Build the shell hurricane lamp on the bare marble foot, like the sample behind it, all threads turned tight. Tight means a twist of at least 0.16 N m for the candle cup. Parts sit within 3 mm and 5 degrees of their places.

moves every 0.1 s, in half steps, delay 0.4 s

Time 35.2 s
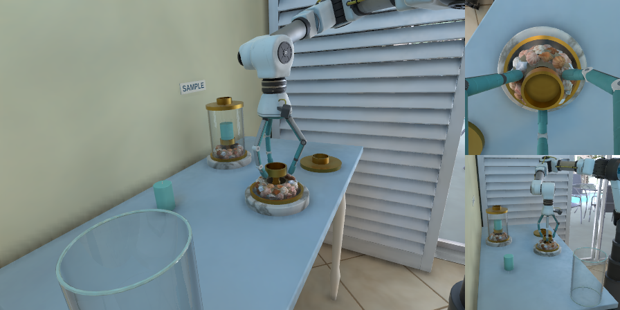C520 R520574413500600500403500525065t500461699i534519699m466520699e580470471

hold
hold
Rt500502500i498499500m502498500
R502496496500504500500t500505500i496498500m504497500
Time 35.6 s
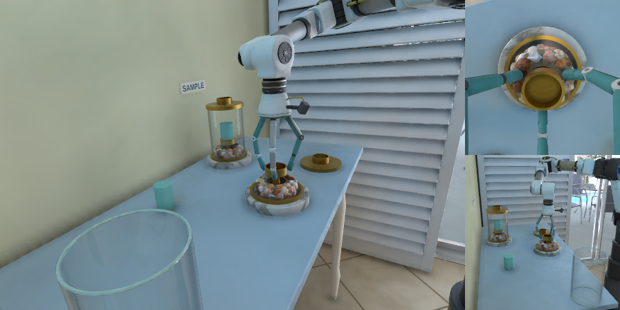C520 R520574414500600500404500472065t500461699i534519699m466520699e580471471

R502496496500506500500
R502496496500512500500t500504500i496498500m504498500
R500498498502518500500t500504500i496498500m501500500
R500498498502532500500t500500501i496498500
R500498498500566502500t500503499i495497499m506496499
R502498498500602502500t500509498i489495497m512492497
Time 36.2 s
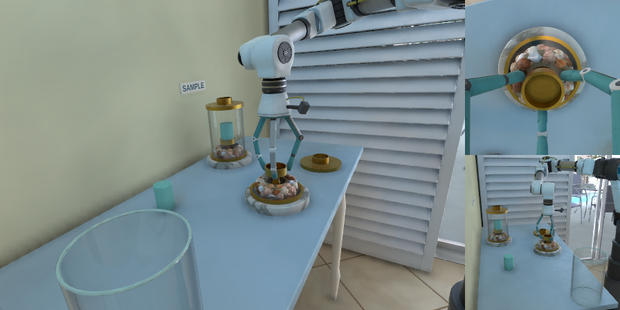C520 R520574413500600500404500473058t500465699i531518699m469517699e580471471

R502498498500628500500t500514497i484493496m516489496
R502498498500638500500t500513497i484493496e496484500
R502498498500642500500
R502498498500642500500m514488496
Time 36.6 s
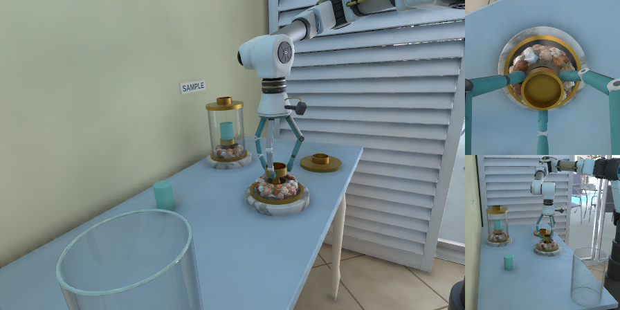C520 R520573413500600500400500491056t500466700i530516700m470518700e580471471

R502498498500644500500e506500503
R502498498500644500500
R502498498500642500500
R502496498500642500500e508504503
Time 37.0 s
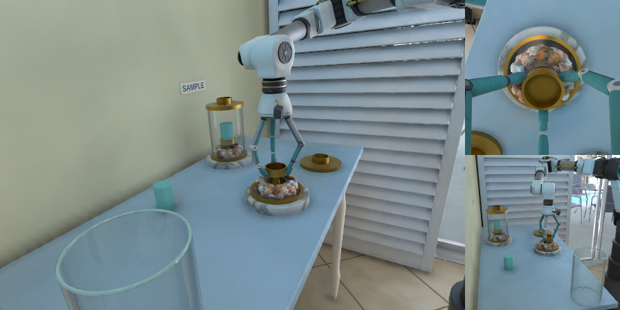C520 R520574413500600500421500562053t500467699i529516699m472517699e580470471

R502496498500642500500
R502496498500642500500
R502496498500642500500e508502503
R502496498500642500500
